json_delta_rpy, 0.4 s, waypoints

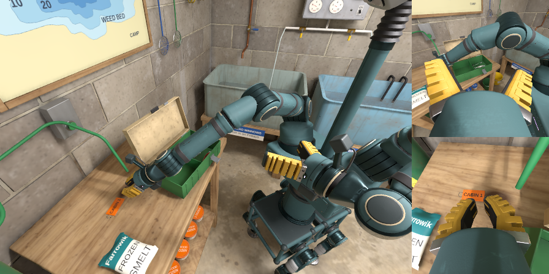R 818 -153 78, 73 -32 -60, -40 -92 0, 15. L 447 121 332, 13 -99 -7, -98 -12 -19, 87. Camera 743 350 639, -32 -72 -62, -91 42 -1

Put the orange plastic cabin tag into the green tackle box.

{"right": {"position": {"x": 19.0, "y": -11.1, "z": -19.9}, "rotation": {"roll": 0.1, "pitch": 0.1, "yaw": 0.0}, "grip": 0.15}, "left": {"position": {"x": -0.4, "y": -0.1, "z": -0.1}, "rotation": {"roll": 0.0, "pitch": 0.0, "yaw": -0.1}}}
